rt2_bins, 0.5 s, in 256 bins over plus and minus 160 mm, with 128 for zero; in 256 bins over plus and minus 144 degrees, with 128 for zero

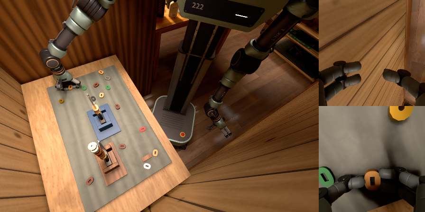R 246 -665 770, 0 0 -100, 39 -92 0, 20, tips 0 -18 127, 12 18 129, -12 18 129. L 201 331 633, 18 71 -68, -77 -33 -54, 33, tips 0 26 130, 12 -24 131, -12 -24 131. Base. Camera 646 -92 1547, -49 -4 -87, -24 97 9

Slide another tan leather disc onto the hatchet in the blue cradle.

0 128 126 135 128 128 128 247 128 133 126 128 123 126 128 123 126 128 128 128 128 128 128 189 128 128 128 128 128 128 128 128 128 128 128 128
